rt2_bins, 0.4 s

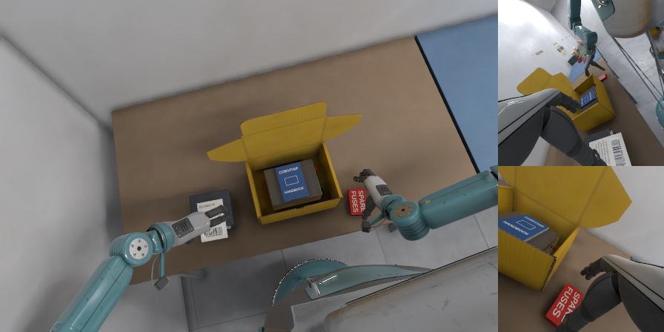R 329 -133 59, 4 20 -98, 99 -15 1, 96, tips 15 -10 124, 21 104 125, 4 104 125. L 318 295 202, 13 -13 -98, -32 93 -17, 96, tips 15 12 123, 21 -106 124, 4 -106 125. Base. Camera 131 133 1096, 34 2 -94, -22 -97 -10

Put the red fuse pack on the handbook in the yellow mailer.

0 127 129 117 128 129 122 0 128 128 128 128 128 128 128 128 128 128 128 128 128 128 128 0 128 128 128 128 128 128 128 128 128 128 128 128
